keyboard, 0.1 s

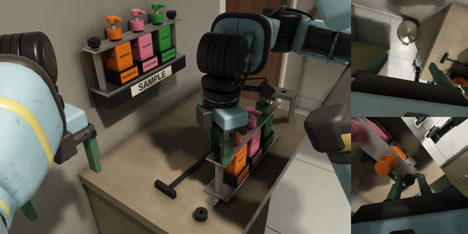R 69 386 464, 0 100 -1, 36 0 -93, 39. L -195 330 330, 0 100 0, 61 0 79, 110. Base. Camera 1309, -3 54 84, 100 6 0

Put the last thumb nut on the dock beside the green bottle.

R> r6 s1 e1
